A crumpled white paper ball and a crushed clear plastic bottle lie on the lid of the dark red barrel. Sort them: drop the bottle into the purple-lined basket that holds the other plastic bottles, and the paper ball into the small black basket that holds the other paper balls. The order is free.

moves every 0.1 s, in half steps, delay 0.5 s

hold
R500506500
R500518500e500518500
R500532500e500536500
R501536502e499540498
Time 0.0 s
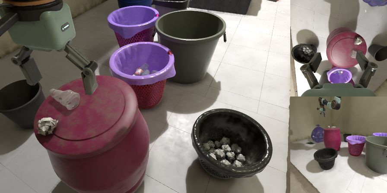C546 R462555310491599494403493521096e505524374

R500528500e500530500
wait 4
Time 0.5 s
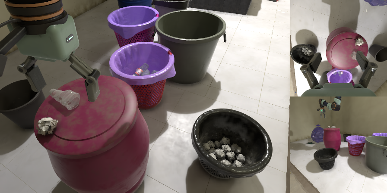C546 R462561310491599494403493521096e506530374

R491504504494500502500
R480508507488500504500
R472512513482502506500
R465512516476502508500
R458512524471504511500
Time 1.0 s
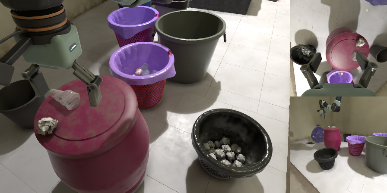C546 R462563310491599494403493521096e505531374

R451516531471504511500
R441522541472504508500
R434526548472506506500
R435530553477508502500
R439534555482508499500
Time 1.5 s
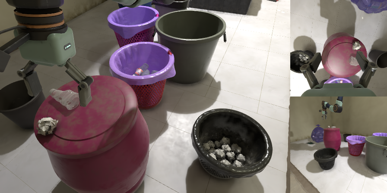C546 R453565313485596476404491525096e508535383

R446536545486506498500
R458534534490504497500
R475528516494504495500
R486522505496502495500
hold
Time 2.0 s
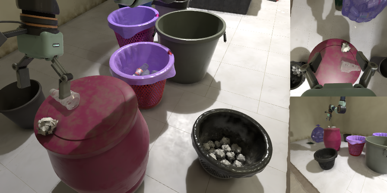C546 R437573326480588456405495532096e510537394

R498502501
R500500500500500500500
hold
R499504498
R498526491
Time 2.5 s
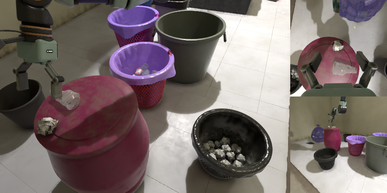C546 R430579331482586451406500534096e508537395

R498548484
R496558481
R495562479500500500481
R493554480
R495544484
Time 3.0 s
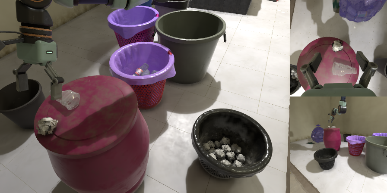C546 R430582330482586451406500534096e507537395

R496532488
R497520492498500501460
R499512496500500500460
R500508497500500500460
R499504498500500500469
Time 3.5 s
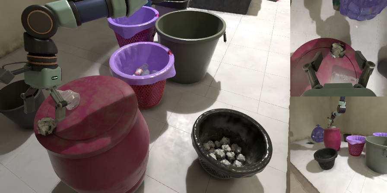C546 R428597325483586451406500534079e504535391

hold
R500502500
R500500500
R500488500
R500472500
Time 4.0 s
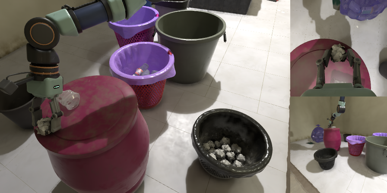C546 R428600323483585451406500534049e502535391

R500452500
R500444500
R500464500
R499488498
hold
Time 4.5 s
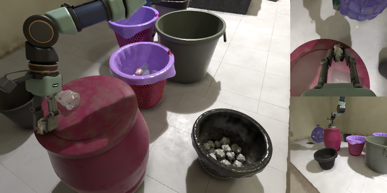C546 R428597324482585451406500534034e503535391

R500500500
R504500499
R521498495500498500500
R542496486500494500500
R567494480499490498500
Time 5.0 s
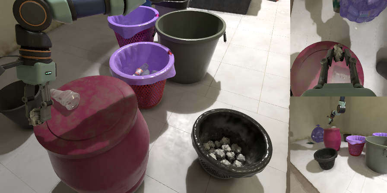C546 R428589323483586451406500534034e503535391

R585494477499488496500
R598494478499486496500
R605494478499484496500
R609498480498484494500
R611500483498484494500
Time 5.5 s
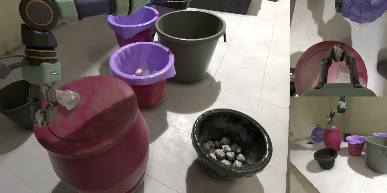C546 R436588321485586451405500530034e509537393

R611504486500484493500
R611510488500482493500
R608518492500482493500
R608524498500484493500
R608534502501484492500
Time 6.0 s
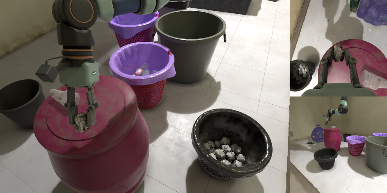C546 R465587315494586449402504517034e521539400

R604540506502482493500
R600546511502484493500
R597554518504484492500
R591560523504486492500
R588564525504486492500
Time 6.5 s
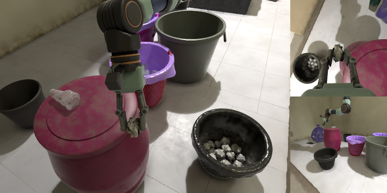C546 R495592314507586450400509502034e528539410

R585568527505486494500
R582570531505486494500
R579572534505488494500
R577574538505488494500
R574574537505488494500
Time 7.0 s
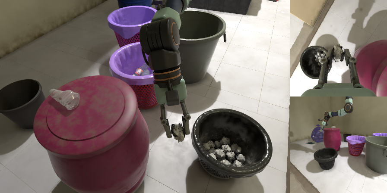C546 R521607319518587455402515489034e528538417

R573576538505486494500
R570576541505488496500
R569576544505488496500
R566576546508488497500
R564576547509488498500
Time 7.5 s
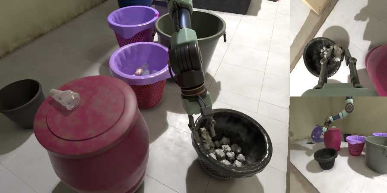C546 R542627328527588462404520478034e525538417

R554566543506490501500
R543554538506492501500
R530536530506494501500
R517524520504496502500
R507512510
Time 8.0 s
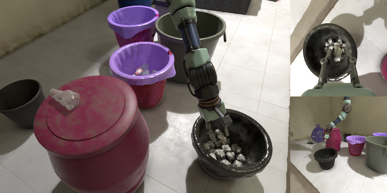C546 R560647340533590470408523469034e524539406

hold
hold
hold
R500500500500500500517
hold
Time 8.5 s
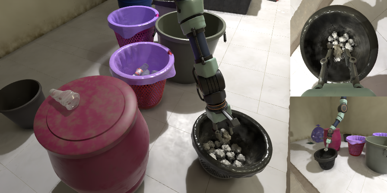C546 R568657346533591475409523466034e529539396

hold
hold
R499498498500500500540
R492492496498496501540
R485482493497492502540
R475466489494488505500
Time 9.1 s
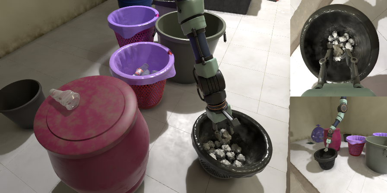C546 R568657346533591475409523466049e529539396

R461454487493486508500
R445442483493482510500
R436432480491482514500
R430426482491482519500
R427426484494482522500
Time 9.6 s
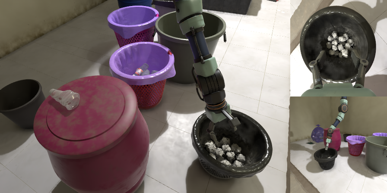C546 R565654345533591475410521461087e526539402

R422426485495484524500
R421426484496486525500
R418426486497486527500
R417428489500488527500
R413430489502488526500
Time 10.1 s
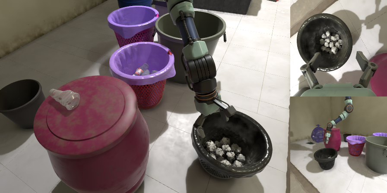C546 R549636341525593473416507445096e522538419

R414434491505488526500
R411434493507490527500
R409436495510490527500
R403440497513490528500
R403446499515492527500
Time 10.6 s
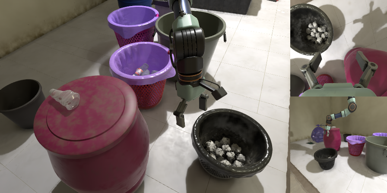C546 R527615338508596473425488435096e526536426

R400450502516492525500
R398454503519492523500
R393460506524492522500
R394466508524494519500
R392470512526494518500
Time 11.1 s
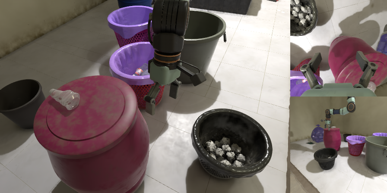C546 R502598337487597481436477426096e530537421

R392472515525494517500
R393476516526494515500
R394480518528494512500
R407486516524494509500
R423488514520496507500
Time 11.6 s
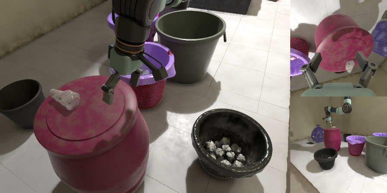C546 R474587339470595498446481418096e526539406

R448492511516498505500
R468496506510498503500
R484498502504498502500
R494500502
hold
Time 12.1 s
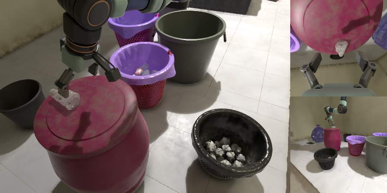C546 R447582344460590517452495412096e516538393

hold
R493522500500504500500
R487546502500506500500
R484558505500508500500
R484558505500508500485
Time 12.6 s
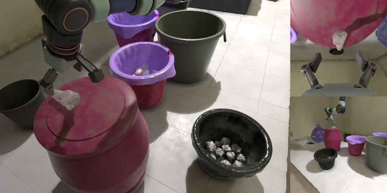C546 R441581345459588522453500412096e514537391

R485552506500508500500
R488544507498506501500
R492530506
R495520504500500500465
R497512502
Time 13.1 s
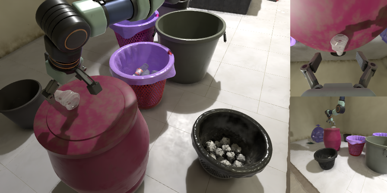C546 R437592346460588525448501414096e511537389

R496508501
hold
hold
hold
R501500502
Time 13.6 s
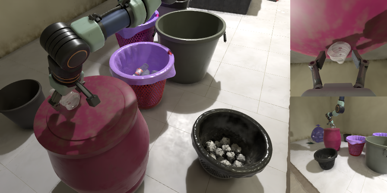C546 R435600347461588526446500416065e509536388

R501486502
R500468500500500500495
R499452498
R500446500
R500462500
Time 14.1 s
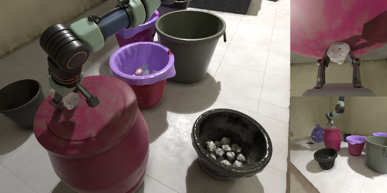C546 R435601347460588526446500416049e509536388

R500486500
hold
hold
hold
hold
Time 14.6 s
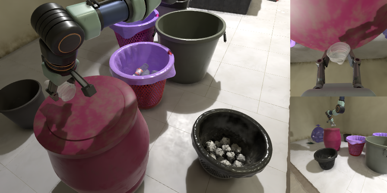C546 R435590348460588525446500416051e510536389

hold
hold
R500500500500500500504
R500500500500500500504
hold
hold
